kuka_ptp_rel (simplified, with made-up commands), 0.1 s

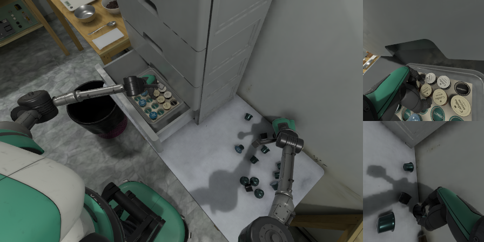R joints 83 37 -95 47 86 -29 -29, 725 -332 46, 22 -32 -92, 82 58 0, 12, tips 15 27 124, 15 64 126, 7 44 70, -10 40 62, -21 40 56. L joints 50 47 -54 102 25 -77 81, 572 226 64, 8 -12 -99, -86 -52 0, 27, tips 15 -18 124, 15 -75 125, 7 -44 71, -10 -41 61, -21 -39 56. Torso joints 235. Base. Camera 235 -205 850, 33 28 -90, 60 -80 -3

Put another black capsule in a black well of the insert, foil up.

R: PTP_REL {A1 1.58, A2 2.78, A3 -1.84, A4 6.07, A5 -4.02, A6 1.29, A7 7.36}
R: GRIP(0.0)
L: PTP_REL {A1 0.41, A2 0.28, A3 0.59, A4 0.56, A5 1.11, A6 -0.85, A7 -0.41}
L: GRIP(27.2)
